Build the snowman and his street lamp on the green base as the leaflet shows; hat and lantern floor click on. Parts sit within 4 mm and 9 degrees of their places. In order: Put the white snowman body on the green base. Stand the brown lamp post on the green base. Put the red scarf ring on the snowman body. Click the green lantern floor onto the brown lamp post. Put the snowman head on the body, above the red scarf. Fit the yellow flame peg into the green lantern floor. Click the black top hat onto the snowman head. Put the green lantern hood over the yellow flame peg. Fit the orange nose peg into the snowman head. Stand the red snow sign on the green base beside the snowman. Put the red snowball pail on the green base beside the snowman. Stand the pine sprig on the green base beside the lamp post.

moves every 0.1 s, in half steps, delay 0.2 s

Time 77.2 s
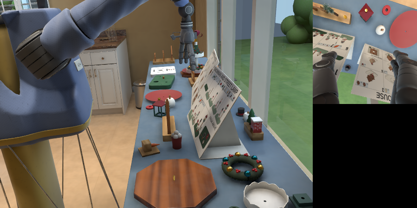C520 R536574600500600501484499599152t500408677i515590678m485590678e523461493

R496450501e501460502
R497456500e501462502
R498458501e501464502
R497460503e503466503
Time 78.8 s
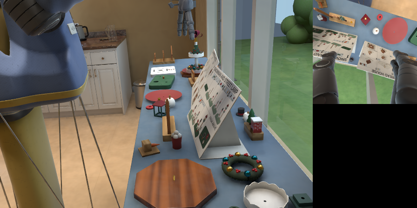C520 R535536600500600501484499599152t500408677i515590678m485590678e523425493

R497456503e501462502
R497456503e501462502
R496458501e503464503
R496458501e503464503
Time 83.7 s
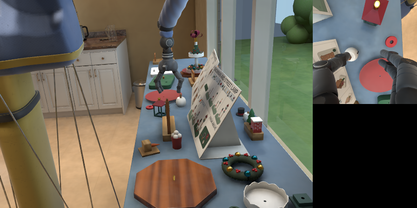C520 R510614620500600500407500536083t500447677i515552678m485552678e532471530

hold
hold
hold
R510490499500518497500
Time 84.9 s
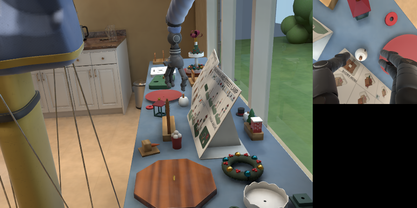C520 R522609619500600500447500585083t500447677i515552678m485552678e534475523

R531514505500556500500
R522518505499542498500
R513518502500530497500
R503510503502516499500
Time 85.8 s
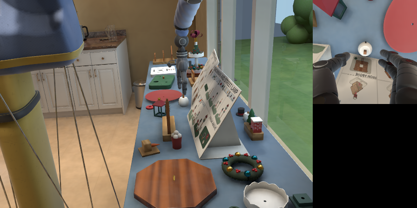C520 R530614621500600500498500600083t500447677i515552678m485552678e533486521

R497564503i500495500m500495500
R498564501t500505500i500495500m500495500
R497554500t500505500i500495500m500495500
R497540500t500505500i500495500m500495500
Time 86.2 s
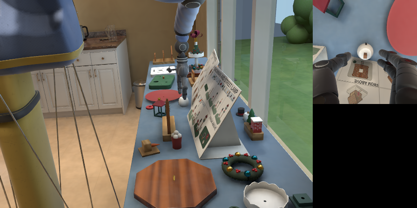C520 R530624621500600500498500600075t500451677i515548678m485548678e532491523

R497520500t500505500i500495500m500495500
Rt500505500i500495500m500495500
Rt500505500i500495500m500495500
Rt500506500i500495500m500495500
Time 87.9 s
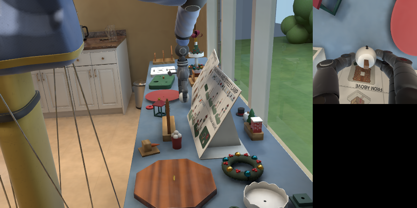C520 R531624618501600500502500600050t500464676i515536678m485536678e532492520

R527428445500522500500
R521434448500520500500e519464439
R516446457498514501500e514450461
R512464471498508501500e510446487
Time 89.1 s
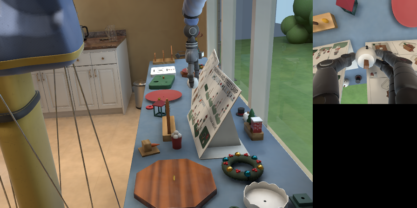C520 R541600599500600500527500596050t500464676i515536678m485536678e541472500

B501534518
B501543523
B500550526
B500557530
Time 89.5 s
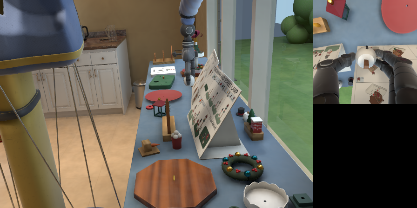C520 R537600615500600500523500597050t500464676i515536678m485536678e540473517

B500561533
B499564534
B499566535
B500567536
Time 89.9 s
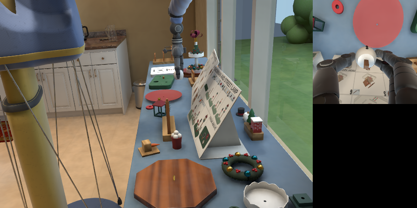C520 R524600654500600500514500599050t500464676i515536678m485536678e536472555

B500564535
B500561533
B500556530
B500550527
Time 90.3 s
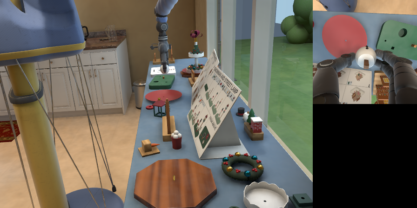C520 R507600692500600500504500600050t500464676i515536678m485536678e528472600

B500542523
B500533518
B500525513
B500515508
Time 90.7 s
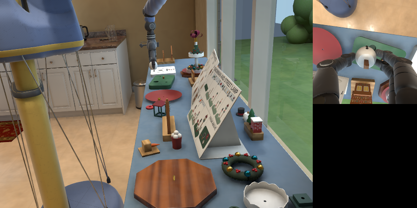C520 R486600730501600499495501600050t500464676i515536678m485536678e517472634

hold
hold
R514484501500504500500
R532472512500508500500
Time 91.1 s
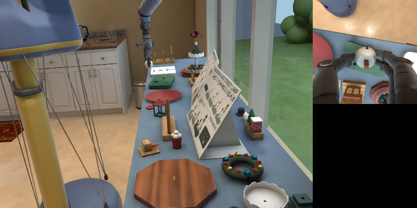C520 R480600740501600500492501600050t500464676i515536678m485536678e514472645

R552478527500512500500
R565498536500516500500
R569520541500518500500e485520523
R568538539502520499500e481530530
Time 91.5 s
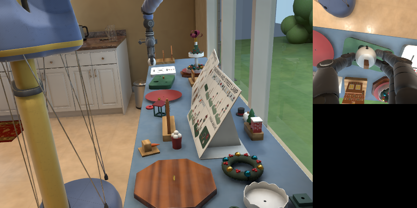C520 R487596742500600500498500600050t500464676i515536678m485536678e514471645

R559552531502518499500e480542525
R546562523502516499500e478550524
R527556513502510499500
R508542506
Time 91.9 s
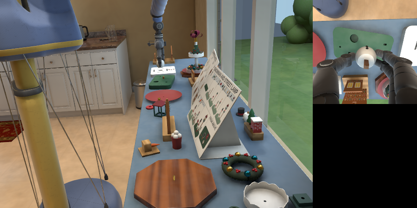C520 R503604750499600499512501599050t500464676i515536678m485536678e510477650

R500522503
hold
R497498500
hold
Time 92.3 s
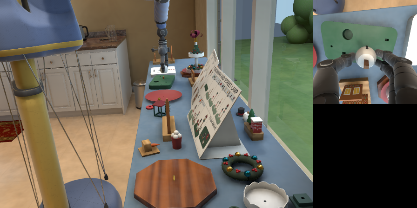C520 R507614752499600500516500599050t500464676i515536678m485536678e508484652

hold
hold
R496498501
R494498502
hold
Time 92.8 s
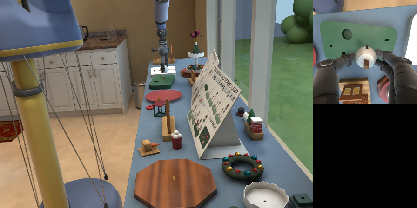C520 R507614752500600500516500599050t500464676i515536678m485536678e508484652

hold
hold
R492512499502500499500
R489524499504498499500
R490524498
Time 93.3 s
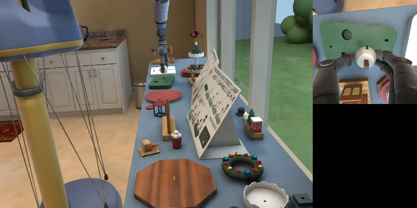C520 R507614752500600500516500599050t500464676i515536678m485536678e507484653

R497514500
R498510501
R497508500
R497506500
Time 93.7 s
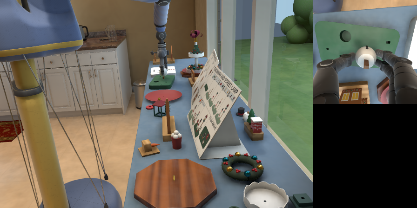C520 R505619752500600502515498599050t500464676i515536678m485536678e507487652

R497506500
R497510500
R497514500
R498516501
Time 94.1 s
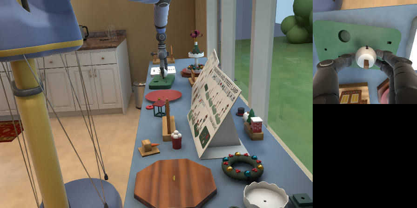C520 R505622752500600502515498599050t500464676i515536678m485536678e507489652

R498514501
R497508500
hold
hold
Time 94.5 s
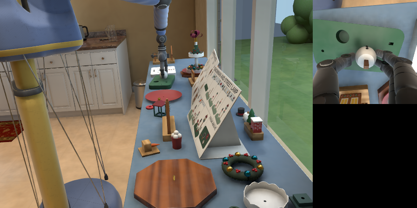C520 R505625752500600502515498599050t500464676i515536678m485536678e506491652

Rt500511498i500490498m500490498
Rt500504499i500496499m500497499
Rt500499500i500501500m500501500
Rt500498500i500502500m500502500
Rt500497500i500503500m500503500
Rt500496500i500504500m500504500
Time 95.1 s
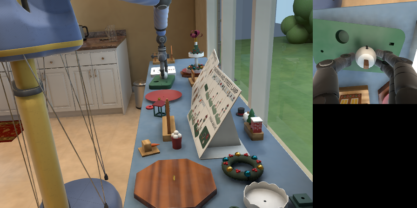C520 R505626752500600502515498599052t500463677i515537678m485537678e506491652

Rt500492500i500507500m500507500
Ri500505500m500505500
hold
hold
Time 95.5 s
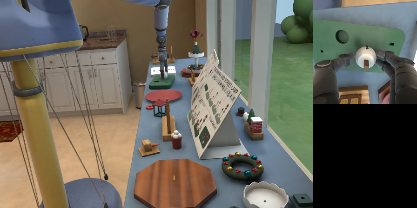C520 R505626752500600502515498599063t500457677i515543678m485542678e506492652

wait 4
R497496503
R497480503e498486507
R497462500
R499448498
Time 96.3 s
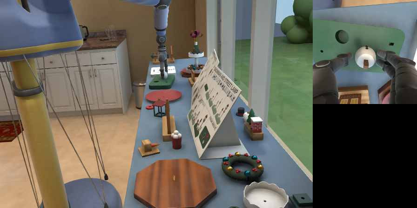C520 R505625752500600502515498599068t500454677i515544678m485544678e506491652

R497446500
R499456498
R498468501
R497482503
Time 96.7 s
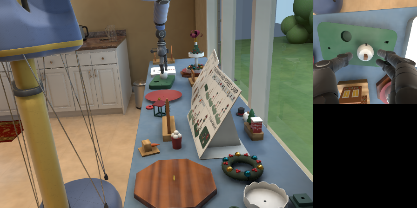C520 R505615752500600502515498599068t500454677i515544678m485544678e508485651

R496494501
hold
hold
R497472484500498500500t500504500i500496500m500496500
R496448464500494500500t500512500i500488500m500488500e525464474
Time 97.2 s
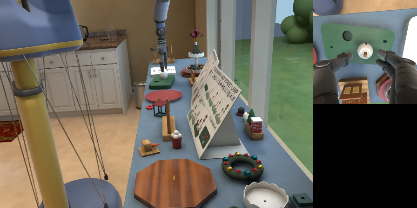C520 R505612752500600502515498599068t500454677i515544678m485544678e509483650

R495444430500492500500t500512500i500488500m500488500e540456445
R494452397498492501500t500512500i500488500m500488500
R495462378498490501500t500509498i500493499m500493499
R494474370498488501500t500503500i500497500m500497500e548476393
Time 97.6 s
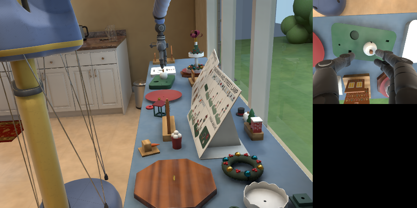C520 R505604744500600502512498599051t500463677i515536678m485536678e515476642

R494480368498486501500t500509497i500493498m500493498e542476390
R493482366498486501500t500519494i500485496m500485496e537480389
R492484367498486501500t500504499i500496499m500496499e531484386
R491482370497484503500t500493503i500504502m500504502e524482387
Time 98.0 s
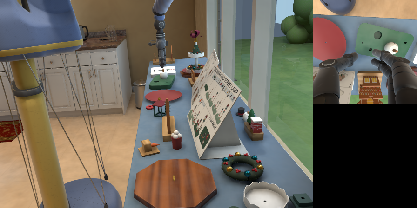C520 R504598716501600502503498600036t500471676i515529678m485529678e526469617

R493484369496484501500e517484385
R494482370498484501500e513482380
R493486366498484501500
R493482366498484501500i500501500m500501500
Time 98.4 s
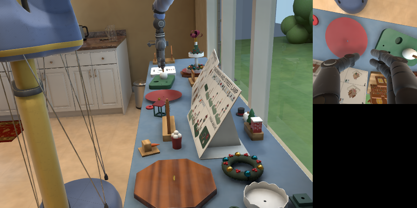C520 R503595691500600502493498600028t500474675i515525677m485525677e532464592

R494474368497482500500
R492480367496482501500e488478373
R494480373498484501500e480474372
R496478372498484501500
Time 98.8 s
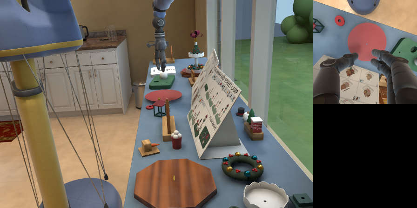C520 R502591658500600502479498598036t500470677i515528678m485528678e532461562

R494476370497482500500
R494480370497482500500
R495480375498484501500e444490361
R495480378498484501500
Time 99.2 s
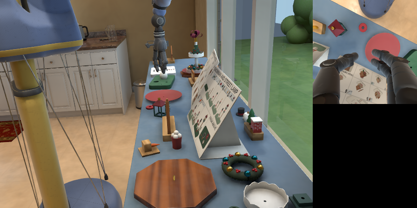C520 R501586629500600502466499594036t500470677i515528678m485528678e526457532

R496482382497484500500
R498484381497486500500
R499484385497486500500
R499486388497486500500
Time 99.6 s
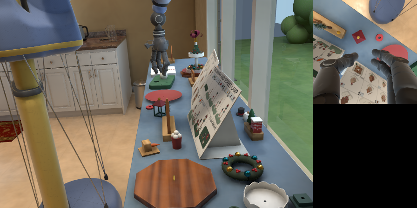C520 R501582601500600501454499589036t500470677i515528678m485528678e511456501

R498488391497488500500
R499488388497488500500
R499490388499488498500
R500492387500488500500
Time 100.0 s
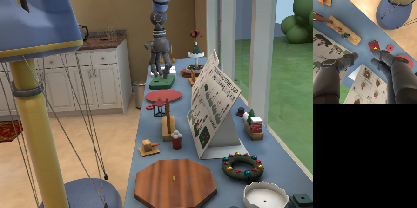C520 R501580575500600501445499584036t500470677i515528678m485528678e489460474

R501492388498488501500
R504496385497490500500e376542432
R503500381499490498500e371546439
R503510381499490498500e378544450
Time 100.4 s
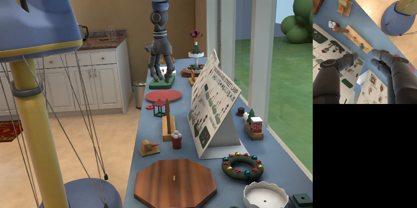C520 R502579553499600501438499579036t500470677i515528678m485528678e462467453

R501518399499492498500e405530466
R502524438e447506482
R501532470497498500500e488486495
R501526492e502486499
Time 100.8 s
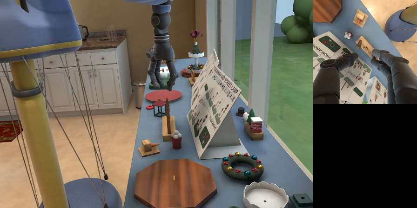C520 R503581525500600501432499573036t500470677i515528678m485528678e438475443

Re499496498
hold
R496496501499500498500
R496496501
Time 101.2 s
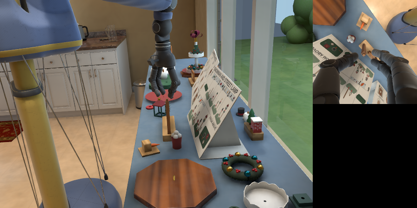C520 R504586521499600500431499573036t500470677i515528678m485528678e436473442

Rt500502500i500498500m500498500
R504514499t500506500i500495500m500495500e507492502
R513536497i500495500m500495500e520478504
R510552497t500506500i500495500m500495500
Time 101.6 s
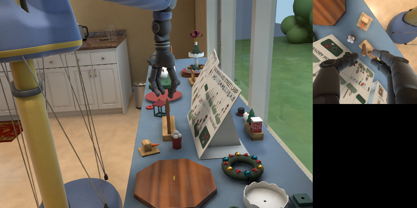C520 R503586520500600500431500573036t500470677i515528678m485528678e436473442

R503560500t500502499i500498499m500498499
R498556501t500510497i500492498m500493498
R496546498t500502500i500499500m500499500
R494524500t500507498i500495499m500495499
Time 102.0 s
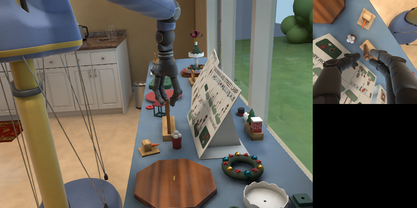C520 R506597520499600500431500573023t500477677i515523678m485523678e443469444

R496506501t500496501i500501501m500501501
hold
hold
Rt500498501
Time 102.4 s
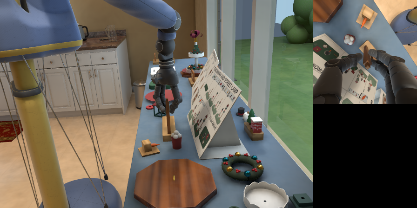C520 R506604520500600500431500573014t500482675i515519677m485519677e445469445

hold
hold
R498496501
hold
R498496501
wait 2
Rt500505500i500495500m500495500
hold
